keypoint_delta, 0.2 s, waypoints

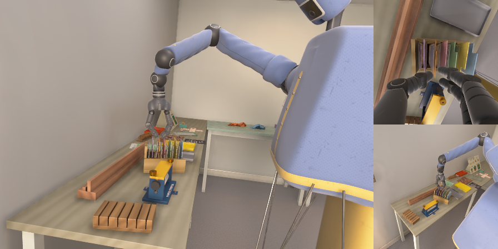R -113 234 1029, 8 100 2, 98 -9 17, 12, tips 0 -18 177, 15 14 178, -15 19 178. Camera 428, 2 17 99, 100 -9 0

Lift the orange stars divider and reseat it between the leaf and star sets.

R501500500504499500495500499t500503500i500499500m500497500
